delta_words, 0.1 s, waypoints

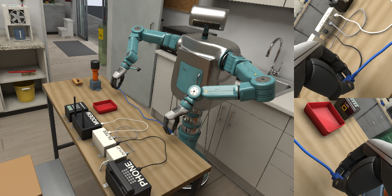R -140 610 1299, -7 99 8, -73 0 -69, 8, tips 15 36 123, 21 59 125, 5 60 125. L 181 611 853, 4 99 -10, 94 0 35, 8, tips 15 -35 124, 22 -59 125, 4 -59 125. Base. Camera 1520, 5 46 89, 99 -10 0

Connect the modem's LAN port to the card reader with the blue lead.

R right 20 up 80 near 20 ccw 16 close 8t502521492i499484493m500491496 L up 90 away 10 cw 16 close 8t502480492i499513495m500507497 B500500500
